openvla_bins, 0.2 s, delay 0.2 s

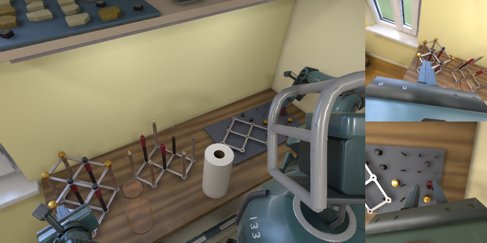R 508 -87 1279, -21 55 81, 70 -49 52, 33. L -294 221 628, -54 -11 84, 78 -44 44, 0. Base. Camera 906, -1 -73 -69

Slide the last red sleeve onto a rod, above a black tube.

128 128 128 128 128 128 77 128 128 128 128 128 128 0 128 128 128
